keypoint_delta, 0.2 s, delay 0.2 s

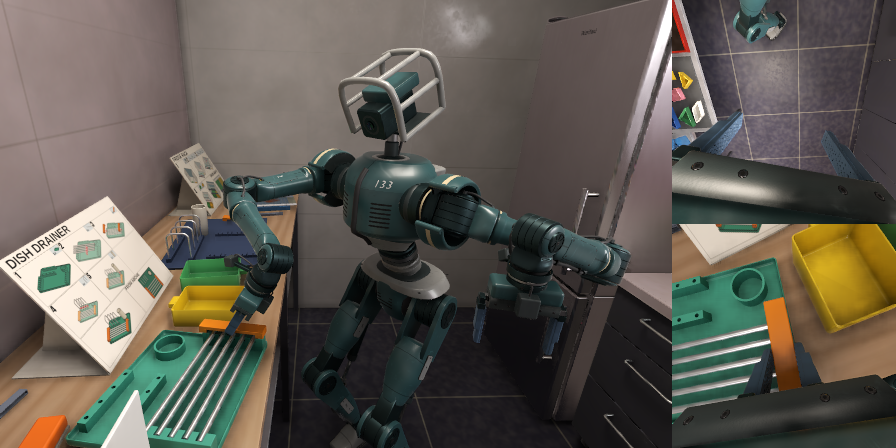R -223 537 737, -50 86 7, 13 0 99, 30. L 335 432 565, 0 100 0, 97 0 -24, 110. Base. Camera 604, 1 35 93, 100 -3 0

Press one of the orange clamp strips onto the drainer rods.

R500513500503499529496499471 L500500500 B500500500
